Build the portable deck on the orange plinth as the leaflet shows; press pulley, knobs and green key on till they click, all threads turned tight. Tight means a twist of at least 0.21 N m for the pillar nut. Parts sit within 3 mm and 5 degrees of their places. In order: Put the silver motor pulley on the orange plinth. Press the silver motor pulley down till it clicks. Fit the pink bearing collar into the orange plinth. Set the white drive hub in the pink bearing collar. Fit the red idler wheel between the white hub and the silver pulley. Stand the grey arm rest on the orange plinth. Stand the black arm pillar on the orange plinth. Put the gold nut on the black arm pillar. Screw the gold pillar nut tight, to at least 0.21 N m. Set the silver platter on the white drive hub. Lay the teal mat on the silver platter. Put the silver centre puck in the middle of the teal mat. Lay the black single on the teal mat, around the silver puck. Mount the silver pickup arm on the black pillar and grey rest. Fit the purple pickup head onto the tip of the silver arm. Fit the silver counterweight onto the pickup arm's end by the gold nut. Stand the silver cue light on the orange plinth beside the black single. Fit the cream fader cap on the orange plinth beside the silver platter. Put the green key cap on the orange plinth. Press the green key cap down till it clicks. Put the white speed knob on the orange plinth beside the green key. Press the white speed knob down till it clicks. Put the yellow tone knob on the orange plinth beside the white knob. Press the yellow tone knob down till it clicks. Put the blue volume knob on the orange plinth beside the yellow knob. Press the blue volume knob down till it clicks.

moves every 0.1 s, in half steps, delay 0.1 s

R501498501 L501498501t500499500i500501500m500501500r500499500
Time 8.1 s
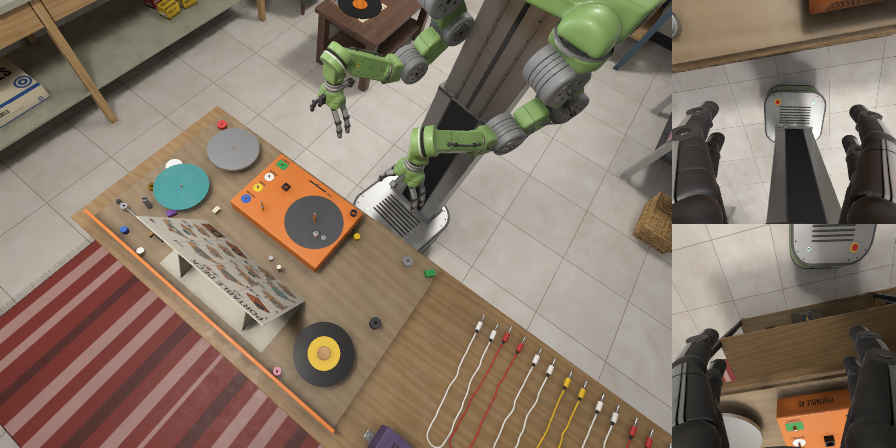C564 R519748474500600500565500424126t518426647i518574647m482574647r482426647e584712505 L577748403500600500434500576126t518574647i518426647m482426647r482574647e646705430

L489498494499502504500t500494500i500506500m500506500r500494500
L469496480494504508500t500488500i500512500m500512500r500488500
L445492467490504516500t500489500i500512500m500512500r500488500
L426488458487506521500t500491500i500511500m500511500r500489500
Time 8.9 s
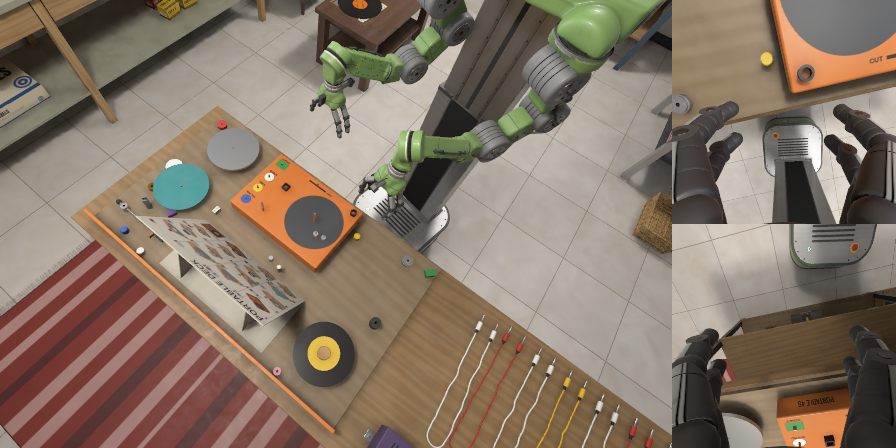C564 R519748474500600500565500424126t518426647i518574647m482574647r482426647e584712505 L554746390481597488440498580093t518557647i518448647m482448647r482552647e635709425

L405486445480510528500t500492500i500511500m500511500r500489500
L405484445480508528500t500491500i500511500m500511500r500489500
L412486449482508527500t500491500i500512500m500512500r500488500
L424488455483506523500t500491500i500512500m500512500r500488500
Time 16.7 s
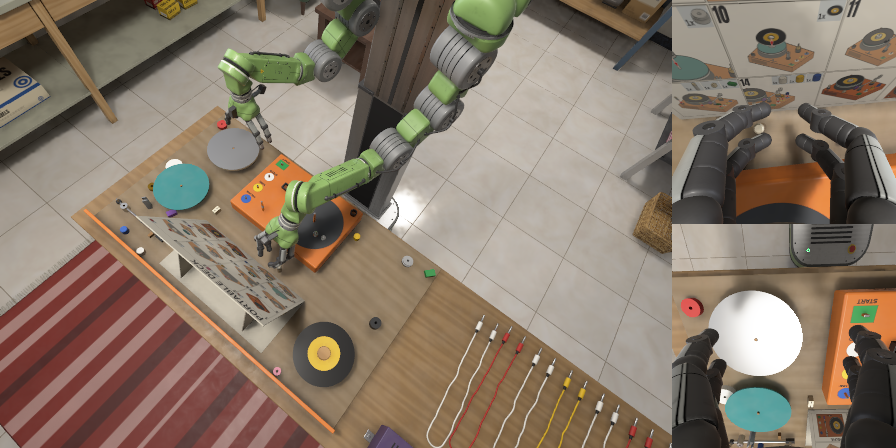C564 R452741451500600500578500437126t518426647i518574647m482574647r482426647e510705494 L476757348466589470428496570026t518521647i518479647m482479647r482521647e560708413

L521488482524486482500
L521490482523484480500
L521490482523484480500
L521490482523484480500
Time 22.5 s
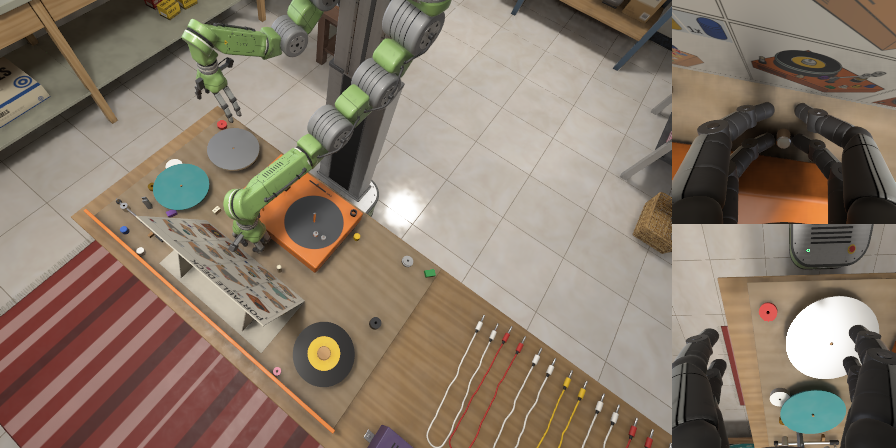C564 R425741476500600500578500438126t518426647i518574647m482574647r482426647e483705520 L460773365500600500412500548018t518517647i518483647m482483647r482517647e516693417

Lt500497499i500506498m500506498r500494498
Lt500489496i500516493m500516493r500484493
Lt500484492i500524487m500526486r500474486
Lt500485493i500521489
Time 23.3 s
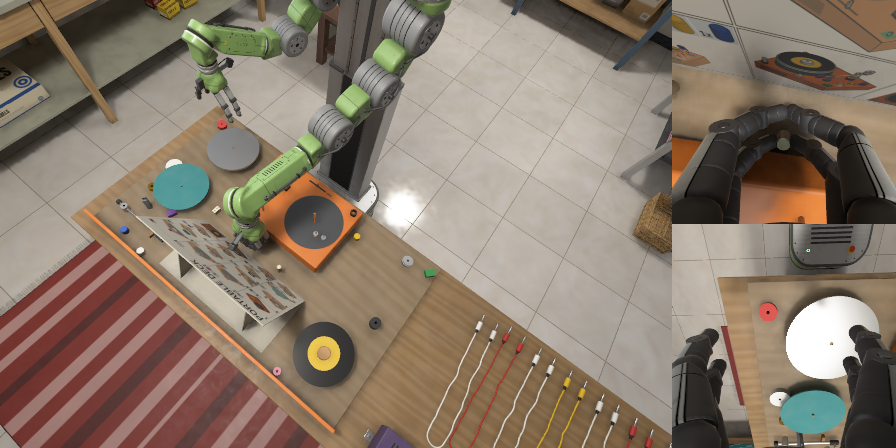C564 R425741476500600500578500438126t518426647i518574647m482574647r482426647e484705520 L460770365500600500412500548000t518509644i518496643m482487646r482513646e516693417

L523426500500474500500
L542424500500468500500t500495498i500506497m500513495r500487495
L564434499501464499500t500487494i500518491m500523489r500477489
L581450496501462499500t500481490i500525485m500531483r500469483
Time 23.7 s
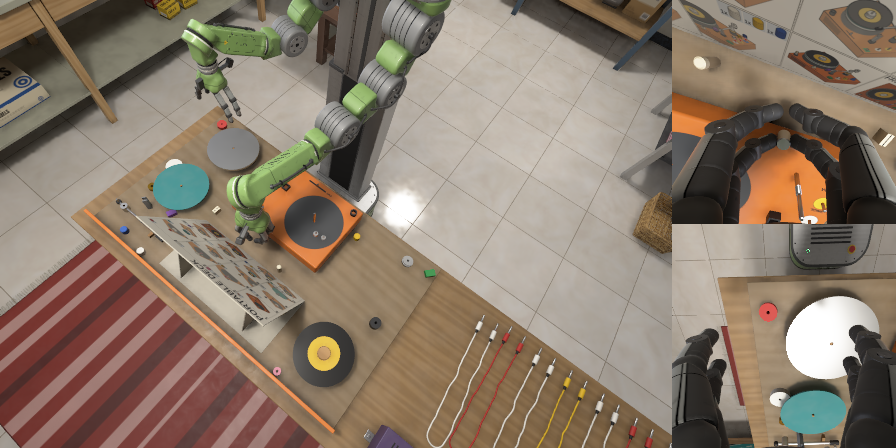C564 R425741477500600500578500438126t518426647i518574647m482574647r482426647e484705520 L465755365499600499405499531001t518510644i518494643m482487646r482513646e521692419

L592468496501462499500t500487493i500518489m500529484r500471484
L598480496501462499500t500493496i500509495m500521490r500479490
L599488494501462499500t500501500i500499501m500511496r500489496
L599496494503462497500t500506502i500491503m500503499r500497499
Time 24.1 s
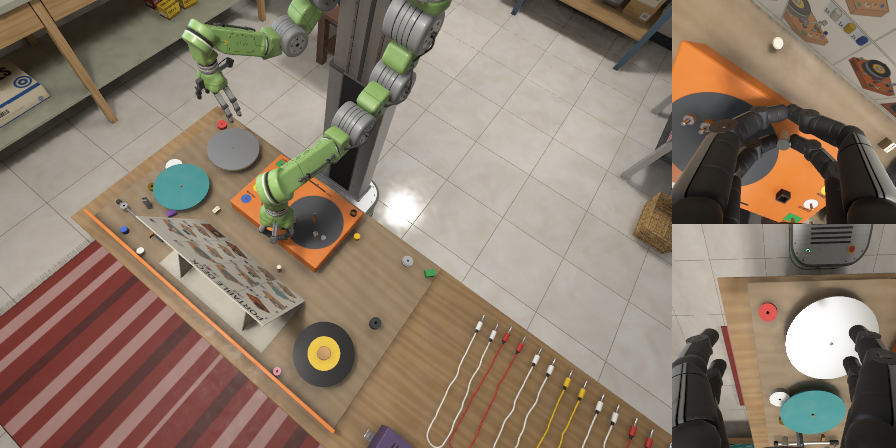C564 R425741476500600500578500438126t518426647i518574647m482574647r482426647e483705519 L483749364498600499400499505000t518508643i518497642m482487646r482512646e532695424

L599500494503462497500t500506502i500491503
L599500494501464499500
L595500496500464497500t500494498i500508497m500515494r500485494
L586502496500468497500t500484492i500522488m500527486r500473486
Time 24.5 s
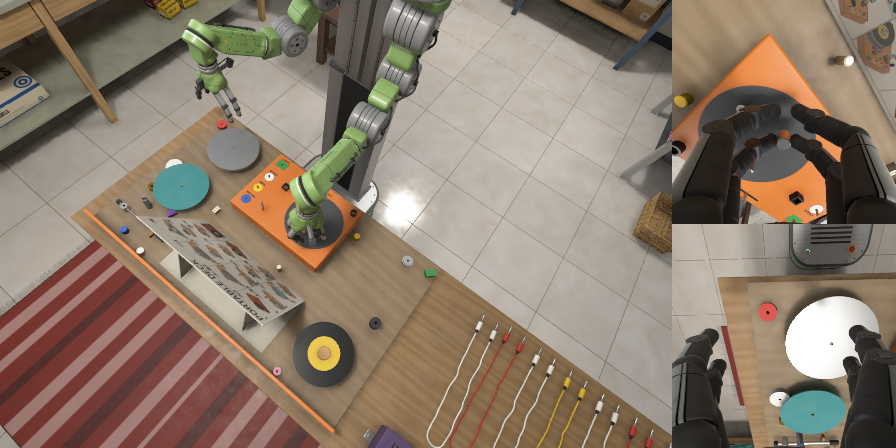C564 R425741476500600500578500438126t518426647i518574647m482574647r482426647e483705519 L503748363499600499402498479009t518514645i518489645m482486646r482514646e542699428

L571510497501474499500t500479489i500528483m500534480r500467480
L552520499501484499500t500485491i500520487m500532481r500468481
L531520500t500492496i500512494m500524488r500476488
L513512501t500499500i500502500m500515494r500486494
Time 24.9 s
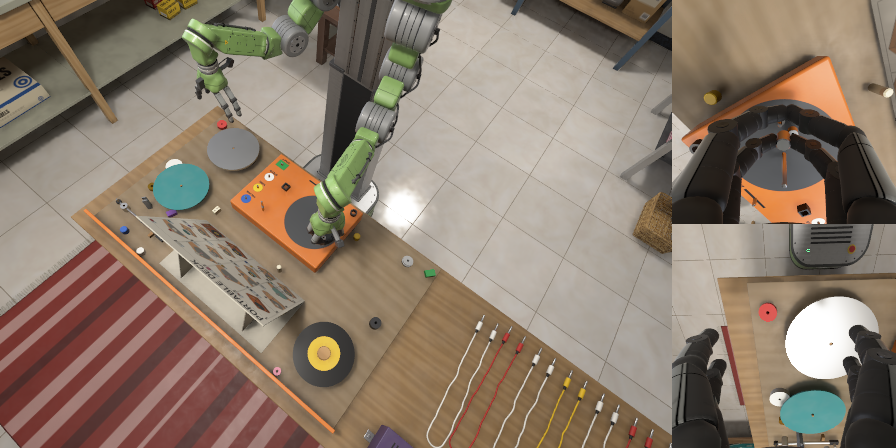C564 R425741476500600500578500438126t518426647i518574647m482574647r482426647e483705519 L516751362499600500407499464000t518507642i518497641m482488646r482512645e549701431

Lt500507503i500492504m500505499r500495499
Lt500508502i500491504m500503499r500497499
Lt500506502
L501498501t500494497i500507496m500515493r500485493
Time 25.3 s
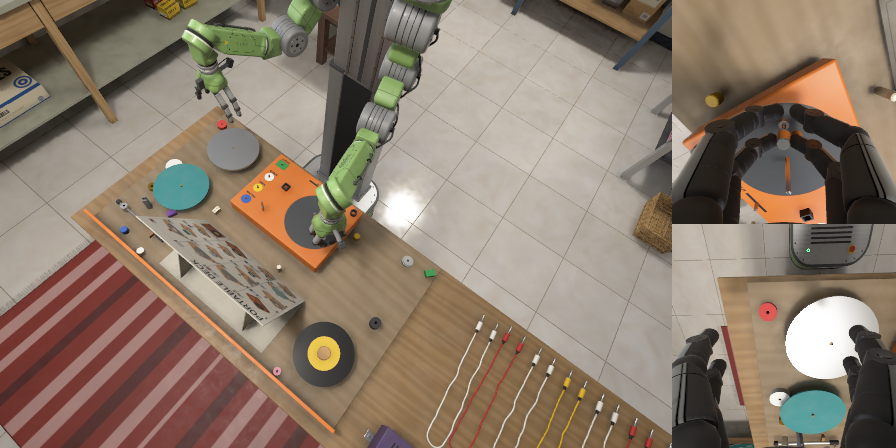C564 R425741476500600500578500438126t518426647i518574647m482574647r482426647e483705519 L517752362500600500407500464008t518514645i518490645m482486647r482513646e549702431

Lt500483492i500522488m500527486r500473486
R501498504 Lt500479489i500528483m500533480r500467481
Lt500485492i500520487m500533481
Lt500492496i500512494m500525487r500476488
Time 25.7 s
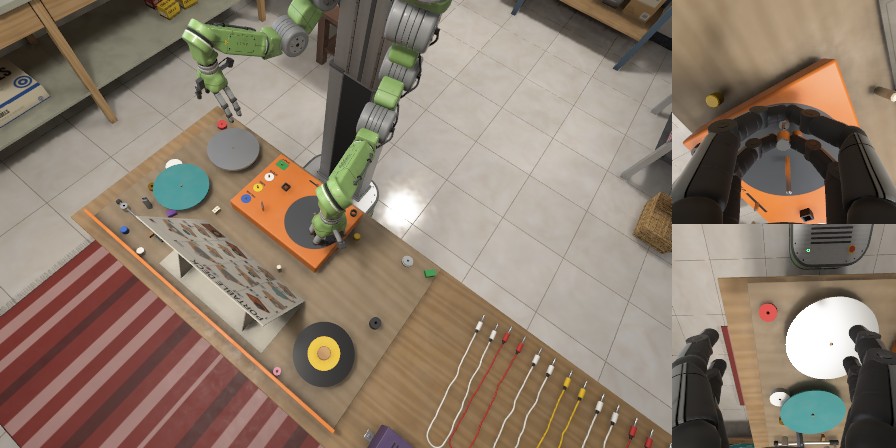C564 R425741477500600500578500438126t518426647i518574647m482574647r482426647e483705519 L517752362500600500407500464000t518507642i518497641m482487645r482512645e549702431

Lt500499499i500502499m500516493r500485493
Lt500506502i500492503m500506498r500495498
Lt500508502i500490504m500503499r500497499
Lt500506502
Lt500494498i500509496m500517493r500483493
Lt500482492i500524487m500529485r500471485
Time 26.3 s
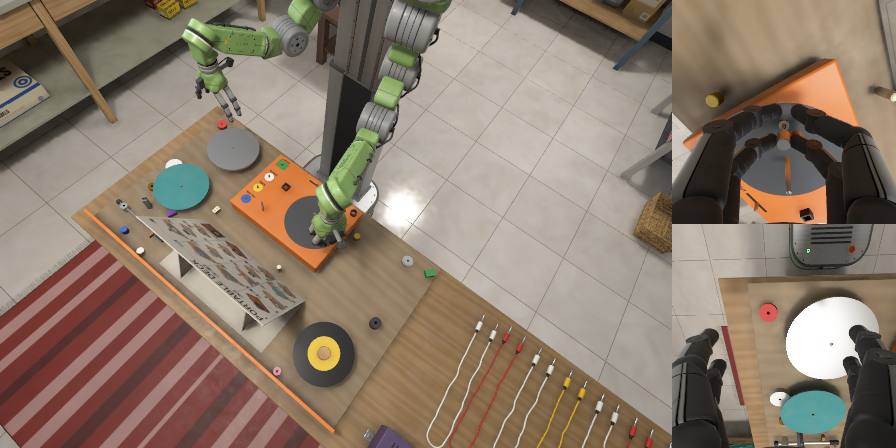C564 R425741477500600500578500438126t518426647i518574647m482574647r482426647e484705520 L517752362500600500407500464010t518515644i518489645m482486646r482514646e549702431

L501500501t500479490i500528483m500533481r500467481
L501504501t500486493i500519489m500532482r500468482
L500508503t500493497i500509495m500523489r500477489
L500510503t500501500i500500501m500514495r500487495
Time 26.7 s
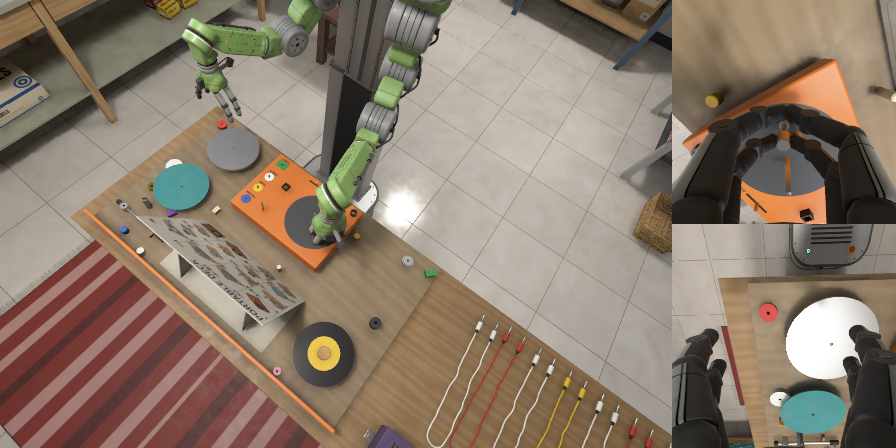C564 R425741477500600500578500438126t518426647i518574647m482574647r482426647e484705520 L517753362500600500407500464000t518507642i518497641m482488646r482512645e549702431

L501510501t500508502i500490504m500504499r500497499
L501508501t500508502i500490504m500503499r500497499
L501508501t500503501i500496501m500508497r500492497
L500508503t500490496i500513493m500521490r500479490
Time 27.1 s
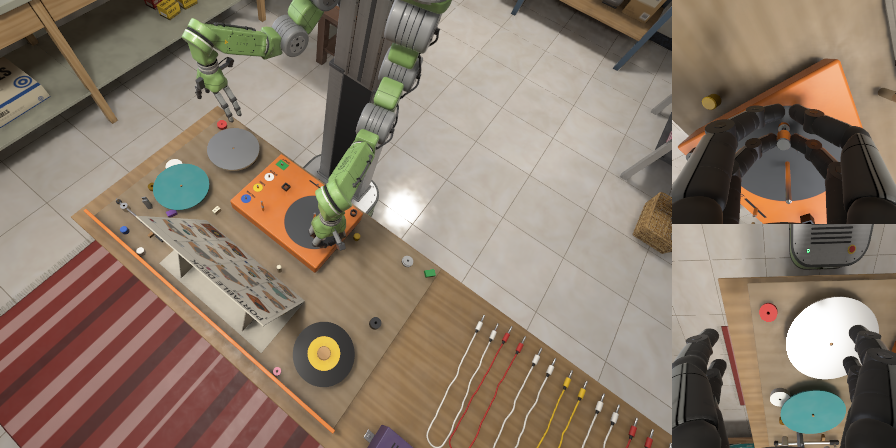C564 R425741477500600500578500438126t518426647i518574647m482574647r482426647e484705520 L517755362500600500407500464007t518514644i518491644m482486646r482514646e549703431

L500510503t500480490i500527484m500532481r500468481
L501508501t500481490i500525485m500533480r500467480
L501508501t500488494i500516491m500530483r500470483
L501506501t500495498i500507497m500521490r500479490
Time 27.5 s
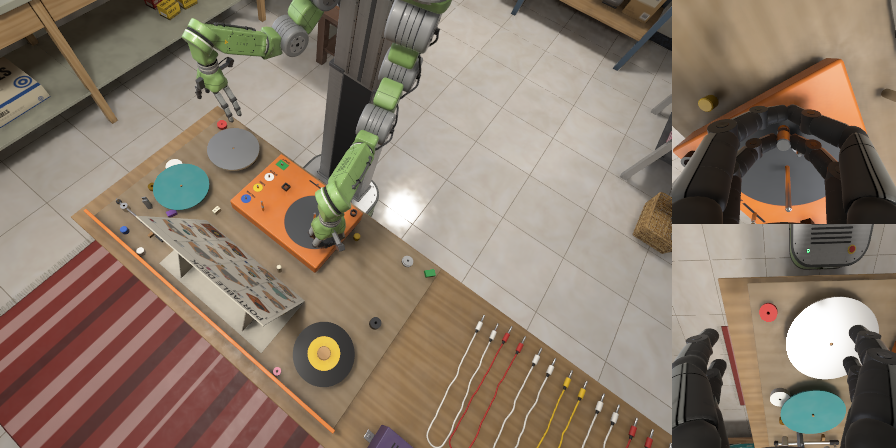C564 R425741477500600500578500438126t518426647i518574647m482574647r482426647e484705520 L517757362500600500407500464000t518508642i518498640m482488645r482512645e549704432

L501504501t500502501i500498502m500512496r500488496
Lt500508503i500489505m500503499r500497499
Lr500497499
Lt500502501i500496501m500508497r500492497
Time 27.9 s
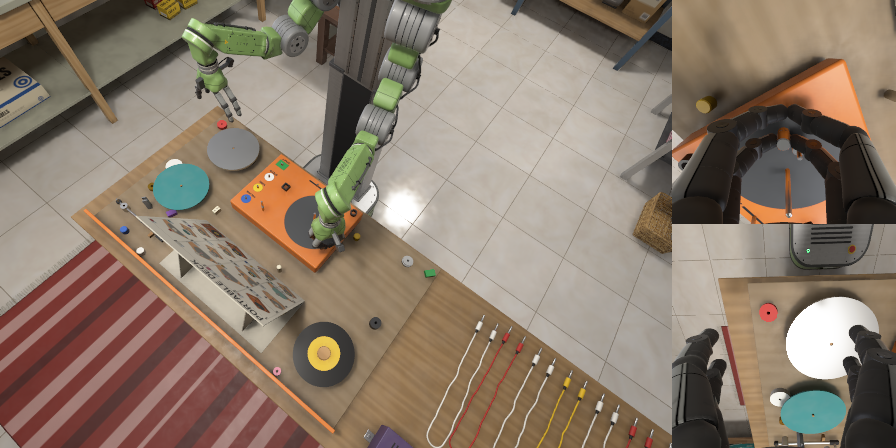C564 R425741477500600500578500438126t518426647i518574647m482574647r482426647e484705520 L517758362500600500407500464000t518511643i518495642m482487646r482513646e549704432

Lt500493498i500508496m500515494r500485494
Lt500495499i500506498m500510496r500490496
Lt500504501i500495502m500501499r500499499
R501500501 Lt500511503i500486505m500494501r500506501
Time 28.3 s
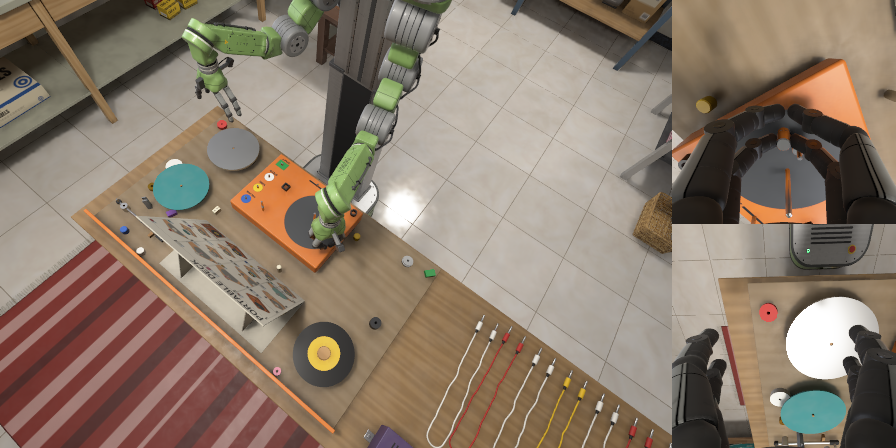C564 R425741477500600500578500438126t518426647i518574647m482574647r482426647e484705520 L517758362500600500407500464000t518510644i518494642m482487646r482513646e549704432

Li500486504m500493501r500507501
Lm500494501r500507501
Li500497500m500497500r500503500
Li500499500
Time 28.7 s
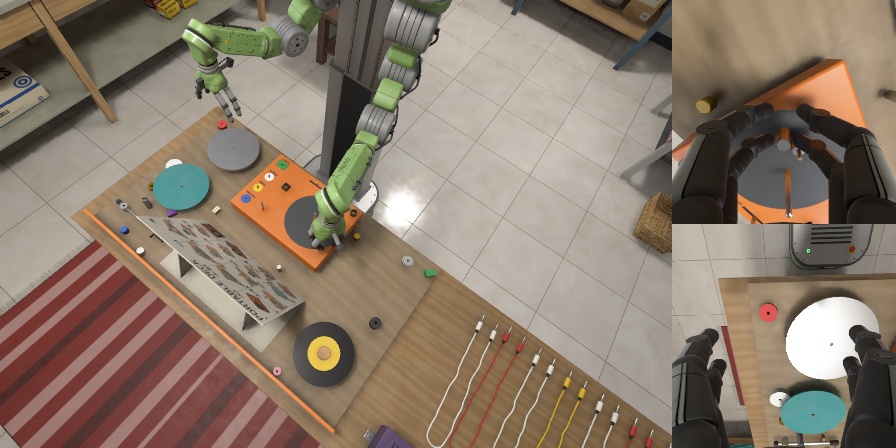C564 R425741477500600500578500438126t518426647i518574647m482574647r482426647e484705520 L517758362500600500407500464023t518520646i518481647m482481647r482519647e549704432

Lt500499500
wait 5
L500500503
hold
hold
hold
L500488503
L500480503
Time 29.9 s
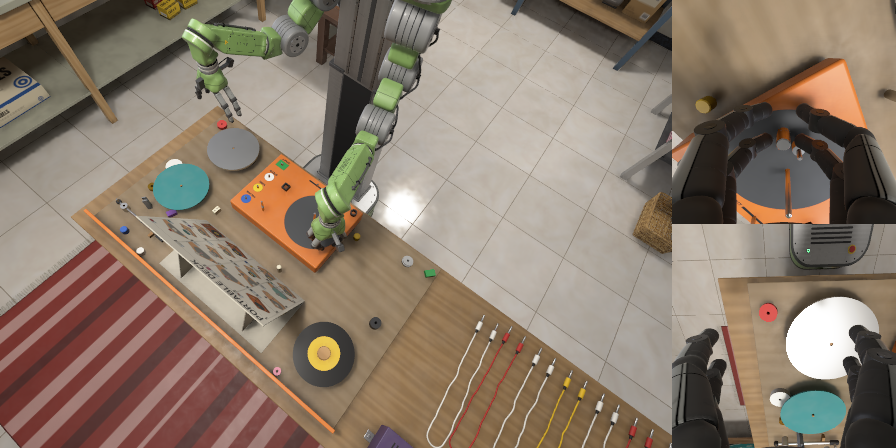C564 R425741477500600500578500438126t518426647i518574647m482574647r482426647e484705520 L517758362500600500407500464023t518519646i518480647m482480647r482520647e549704432

L501476501
L501478501
L501484501
hold
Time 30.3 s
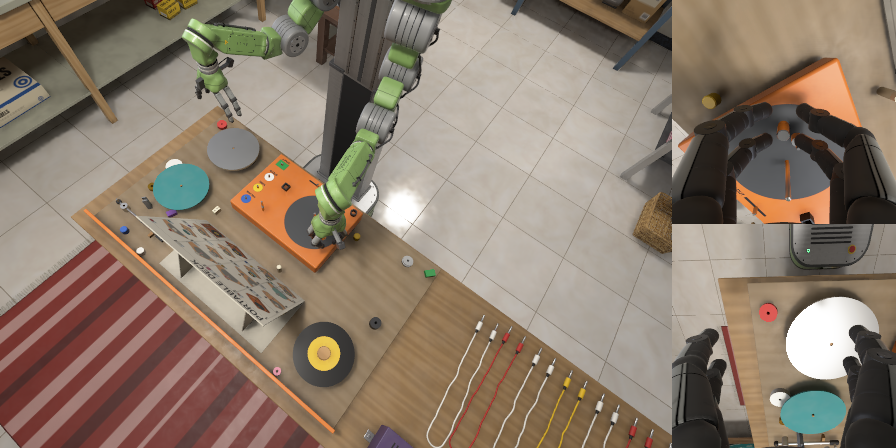C564 R425741477500600500578500438126t518426647i518574647m482574647r482426647e484705520 L516753362500600500407500464023t518519646i518480647m482480647r482520647e549703432

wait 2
Lt500496500i500505500m500505500r500495500
hold
Lt500496500i500505500m500505500r500495500
Lt500496500i500505500m500505500r500495500
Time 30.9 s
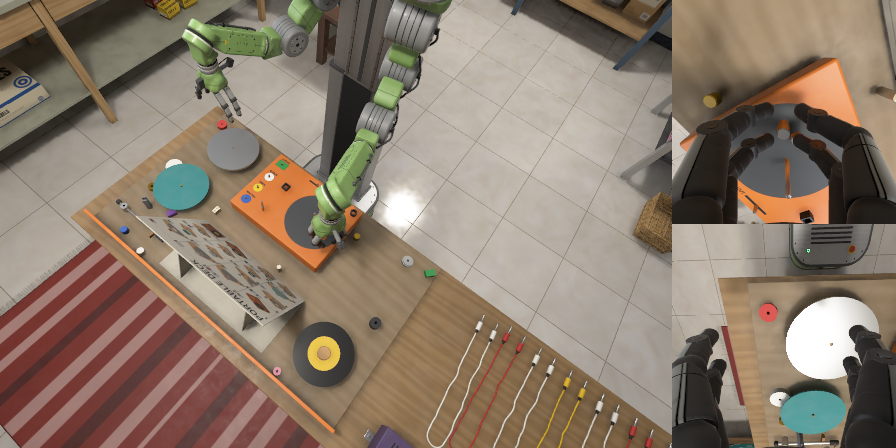C564 R425741477500600500578500438126t518426647i518574647m482574647r482426647e484705520 L517753362500600500407500464018t518516646i518483647m482483647r482517647e549702432

Lt500496500i500505500m500505500r500495500
Lt500496500i500505500m500505500r500495500
Lt500496500i500505500m500505500r500495500
Lt500496500i500505500m500505500r500495500
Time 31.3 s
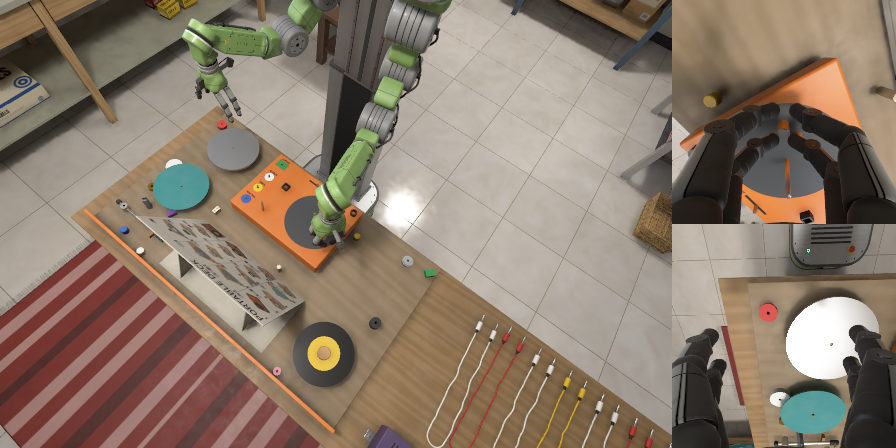C564 R425741477500600500578500438126t518426647i518574647m482574647r482426647e484705520 L517753362500600500407500464007t518512646i518488647m482488647r482512647e549702432

Lt500496500i500505500m500505500r500495500
Lt500496500i500505500m500505500r500495500
L501502501t500499500i500502499m500502499r500498499
L500508503t500493497i500511495m500511495r500489495
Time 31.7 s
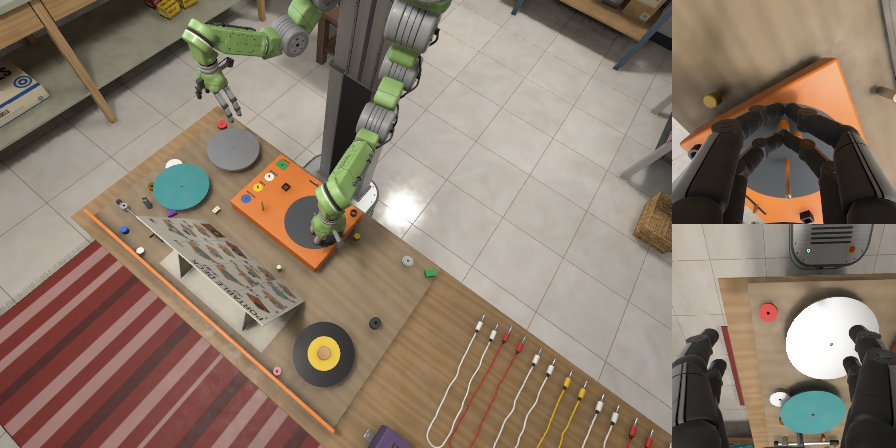C564 R425741477500600500578500438126t518426647i518574647m482574647r482426647e484705520 L517753362500600500407500464000t518508647i518493647m482493647r482507647e549702432

L500514503t500485492i500523487m500523487r500477487
L500518503t500483491i500525486m500526486r500475486
L500522503t500490496i500515493m500515493r500485493
L503524503t500498499i500504498m500504499r500496499
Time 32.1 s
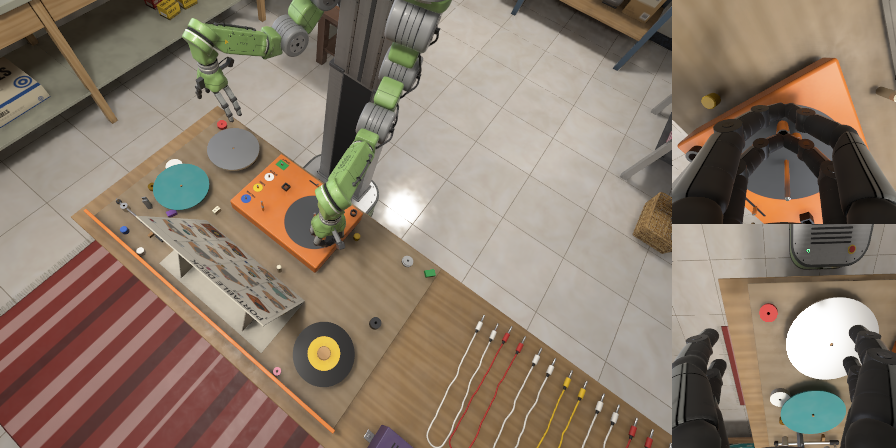C564 R425741477500600500578500438126t518426647i518574647m482574647r482426647e483705520 L516754362500600499407499464000t518506646i518496646m482495645r482505646e549703431

L503526503m500504499r500497499
Lt500498498i500503498m500503499
L503520503i500504498r500498499
L501508504m500503500
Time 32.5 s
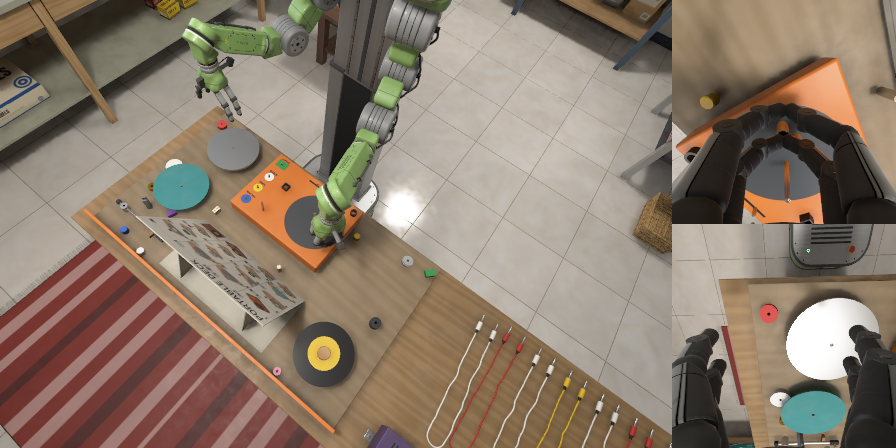C564 R425741477500600500578500438126t518426647i518574647m482574647r482426647e483705519 L516754362499600500407499464000t518507646i518495646m482494645r482505645e549703431

L501498504t500498499r500499500
L500488503m500502500
L501486504
R501498504 L501488504
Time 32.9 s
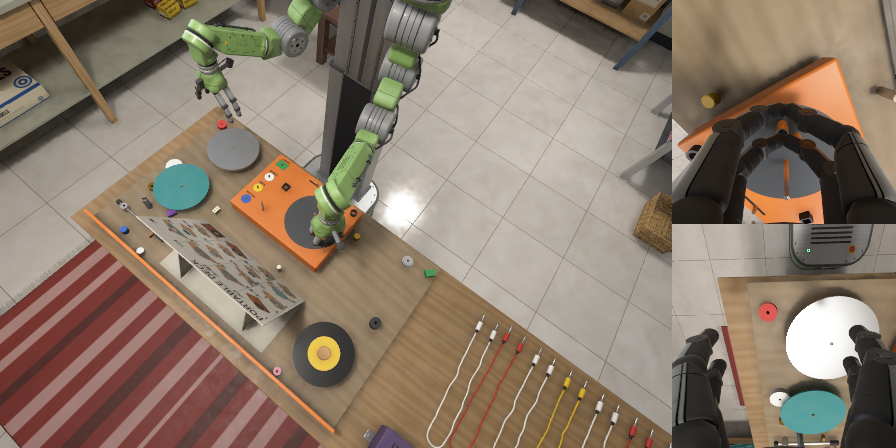C564 R425741476500600500578500438126t518426647i518574647m482574647r482426647e483705519 L516753362500600500407500464000t518508646i518495646m482494646r482507646e549702431

hold
hold
hold
R482492490497500503500 L500484500499498501500t500502500i500499500m500498500r500501500
